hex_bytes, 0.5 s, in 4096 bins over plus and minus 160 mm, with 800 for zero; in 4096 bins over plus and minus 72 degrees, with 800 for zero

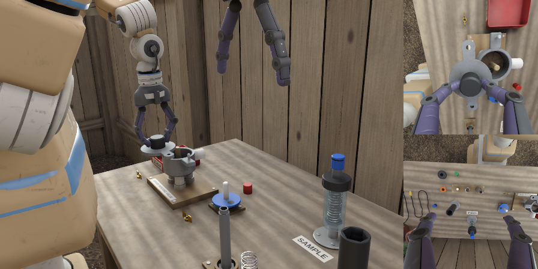R 64 80 513, 0 100 0, -49 0 87, 126, tips 0 -74 146, 0 74 147. L -135 304 862, 1 100 0, 87 -1 49, 34, tips 0 25 146, 0 -25 146. Base. Camera 1296, -2 33 95, 100 6 0

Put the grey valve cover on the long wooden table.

7FB7FB80380080080000080080080080080080073653AC96802805800DC58007807B18008A7772800800800
